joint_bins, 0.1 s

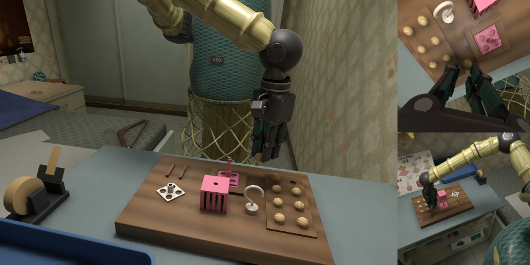R joints 112 -1 61 91 -65 -62 120, 665 245 133, 0 1 -100, -65 -76 -1, 21. Torso joints 621. Camera 1222 244 417, -87 -27 -41, -30 95 2

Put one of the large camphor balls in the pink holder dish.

130 135 126 131 128 128 123 37 129
